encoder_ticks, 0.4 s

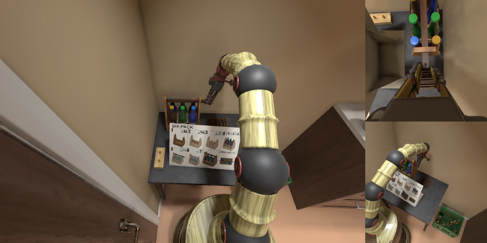R joints 15 33 26 60 15 62 -100, 742 -119 1034, 4 22 -97, 98 -20 -1, 26. Torso joints 279. Base. Camera 54 176 1763, 59 -11 -80, -18 -98 0
2214,2426,2346,2730,2217,2754,909,26,279,0,0,2048

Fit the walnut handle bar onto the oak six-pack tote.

2214,2428,2345,2729,2217,2756,910,14,279,0,0,2048
